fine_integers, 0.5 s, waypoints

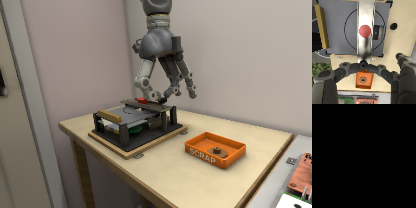R 549 -113 918, 0 0 -100, 98 -22 0, 17, tips 0 -23 158, 30 97 176, 0 18 160, -30 95 176. Camera 138 -383 1028, 79 56 -25, 57 -82 -7
54921,-11299,91815,-24521,-19584,-4,1717,0,-2266,15820,3034,9739,17561,0,1781,16038,-3034,9527,17602

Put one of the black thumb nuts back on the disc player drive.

54905,-11364,90579,-24510,-19600,2,252,0,-1715,15563,3034,9761,17555,0,930,15653,-3034,9501,17613
